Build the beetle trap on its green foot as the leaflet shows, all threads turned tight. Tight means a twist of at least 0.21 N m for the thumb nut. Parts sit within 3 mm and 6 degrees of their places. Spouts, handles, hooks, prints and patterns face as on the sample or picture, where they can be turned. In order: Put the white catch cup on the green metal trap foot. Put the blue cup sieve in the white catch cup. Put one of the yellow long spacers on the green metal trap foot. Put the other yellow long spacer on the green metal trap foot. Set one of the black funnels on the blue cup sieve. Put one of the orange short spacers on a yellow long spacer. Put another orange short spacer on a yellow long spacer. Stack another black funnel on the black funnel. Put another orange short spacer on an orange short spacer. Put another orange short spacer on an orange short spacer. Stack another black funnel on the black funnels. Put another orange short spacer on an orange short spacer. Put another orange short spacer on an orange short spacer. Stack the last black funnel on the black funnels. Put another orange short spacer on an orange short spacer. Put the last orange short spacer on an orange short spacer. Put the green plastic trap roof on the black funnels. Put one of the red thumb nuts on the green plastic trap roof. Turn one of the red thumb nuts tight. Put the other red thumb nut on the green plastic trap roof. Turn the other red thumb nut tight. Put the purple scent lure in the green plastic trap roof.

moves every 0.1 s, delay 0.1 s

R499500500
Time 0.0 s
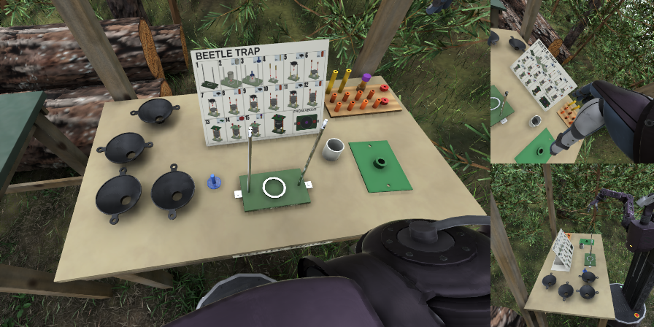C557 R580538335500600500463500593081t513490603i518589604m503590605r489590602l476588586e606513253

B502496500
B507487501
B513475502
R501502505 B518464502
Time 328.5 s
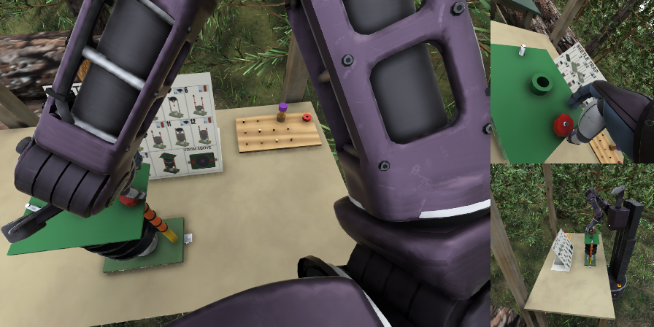C558 R452583293500600500448500585040t500513603i520565606m505565605r492534555l482533550e508499303

R513499505t534504499
R512499507
R505499496t522502498
R496499485
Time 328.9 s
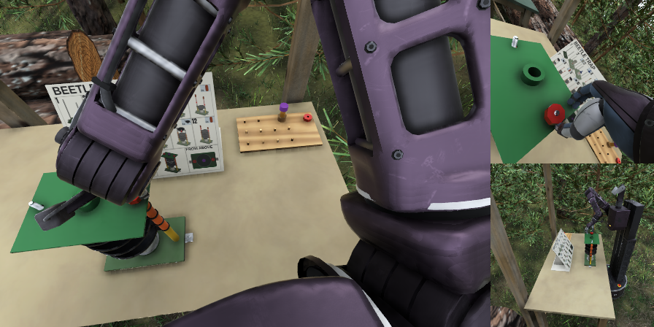C558 R459583296500600500448500586037t521516603i520565606m505565605r492534555l482533550e514499306

R488499480t514500499
R487500484t507502500
R493502492t490498502
R499503498t483497502
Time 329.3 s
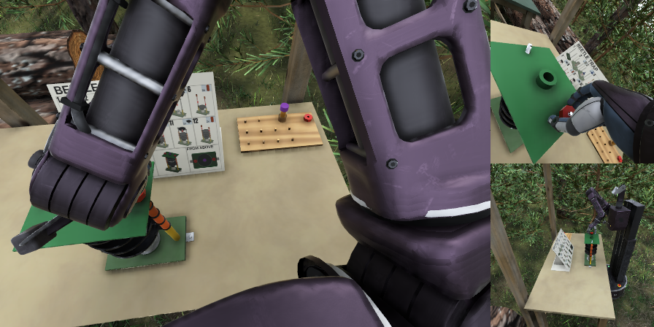C557 R456583290500600500449500586038t532515603i520565606m505565605r492534555l482533550e510498304

Rt484498502
Rt489499501
Rt493500500
R499500499
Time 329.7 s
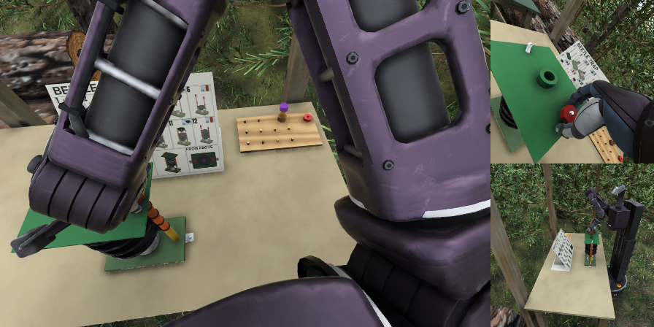C557 R456584290500600500449500586040t515513605i520565606m505565605r492534555l482533550e509499304

Rt498505500i500494500m500495500
Rt500507500m500494500
Rt501518496i499491498m500492497r500500499l500500499
Rt500505500i500494500m500495500r500500501l500499500
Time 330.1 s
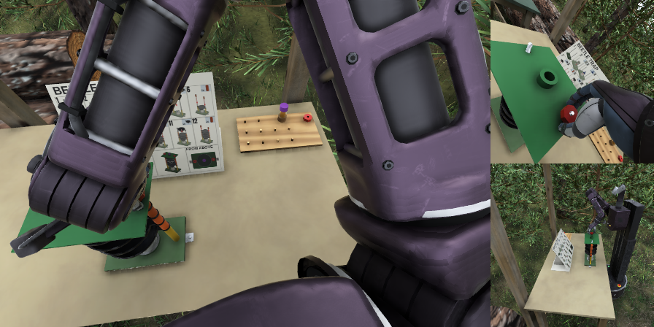C557 R456584290500600500449500586028t513519605i520559605m505560605r492534555l482533550e509499304

Rt500499500i500495500m500496500
Rt500510498i500495499m500496500r499500500
Rt503529489i498487495m499489495r500500498l501501498
Rt505543477i498481492m499482491l501500498
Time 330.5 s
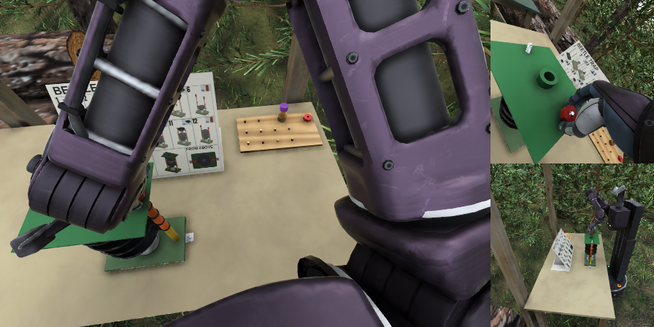C557 R456584290500600500449500586024t513520604i520557605m505557605r491534555l482532550e509499304

Rt505542477i498480492m499482491r500500497
Rt505542477i497478492m499480491l501500498
Rm499479490r500500498
Ri496479492r500500498l500500498
